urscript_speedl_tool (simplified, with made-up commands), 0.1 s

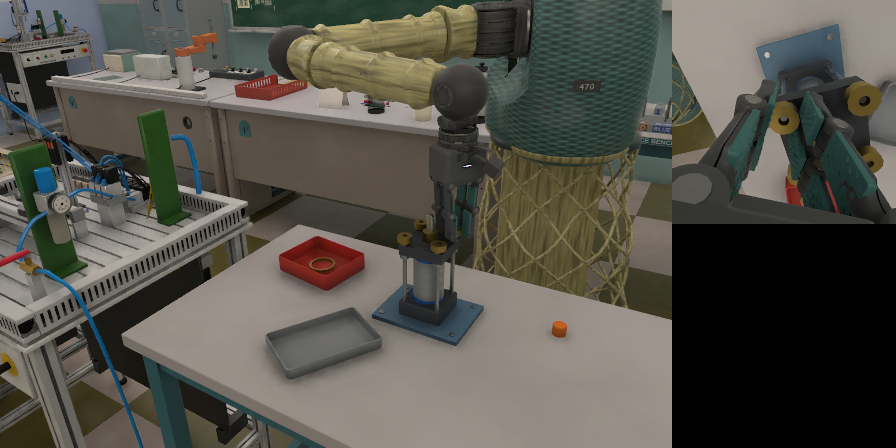R 185 429 885, 0 100 1, -91 1 -41, 22. Base. Camera 607, -2 43 90, 100 5 0

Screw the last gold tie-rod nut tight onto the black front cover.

speedl(in_tool([-0.001, 0.003, 0.001, 0.01, 0.02, 1.26]), a=5)
rq_move(232)
set_base([0.000, 0.000, 0.00])
